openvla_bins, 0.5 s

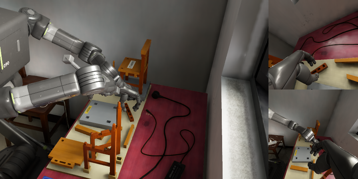R -139 13 982, -35 53 77, 58 -53 62, 27, tips 15 26 124, 24 67 125, 6 68 126, -10 40 66, -21 39 60. L -20 86 1262, -5 83 56, -96 12 -26, 31, tips 14 -24 124, 23 -70 125, 7 -69 125, -10 -40 66, -21 -39 60. Base. Camera 841, 5 -82 -57

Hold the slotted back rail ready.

128 128 128 128 128 128 71 128 128 128 128 128 128 128 128 128 128 128 128 128 128 128 128 136 134 128 128 128 83 128 128 128 128 128 128 128 128 128 128 128 128 128 128 128 128 128 128
